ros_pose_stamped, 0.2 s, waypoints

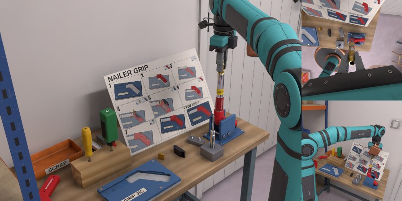R 480 319 1057, -1 0 -100, 100 -6 -1, 18. Base. Camera -683 -73 1615, 75 44 -49, 48 -87 -4
pose: {position: {x: 0.4801, y: 0.3192, z: 1.0572}, orientation: {x: -0.729, y: -0.685, z: 0.002, w: 0.001}}
gripper: {position: 0.0182}
base: {forward: 0.0000, left: 0.0000, turn_left: 0.000}

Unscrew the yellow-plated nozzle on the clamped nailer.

pose: {position: {x: 0.4801, y: 0.3195, z: 1.0569}, orientation: {x: -0.455, y: -0.890, z: -0.003, w: 0.001}}
gripper: {position: 0.0002}
base: {forward: -0.0001, left: 0.0005, turn_left: -0.001}
